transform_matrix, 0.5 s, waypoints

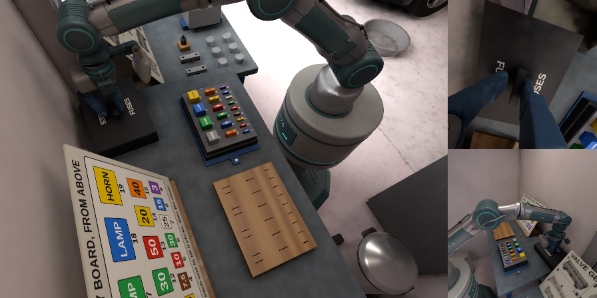R 729 -25 924, 0 0 -100, -98 -21 1, 28. Camera 602 475 1524, -19 -45 -88, -96 26 7
matrix: 0.206 -0.979 -0.005 0.729 -0.979 -0.206 -0.001 -0.025 0.000 0.005 -1.000 0.924; gripper: 0.028

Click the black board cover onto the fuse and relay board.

matrix: 0.206 -0.979 0.002 0.728 -0.979 -0.206 -0.002 -0.025 0.002 -0.002 -1.000 0.924; gripper: 0.007
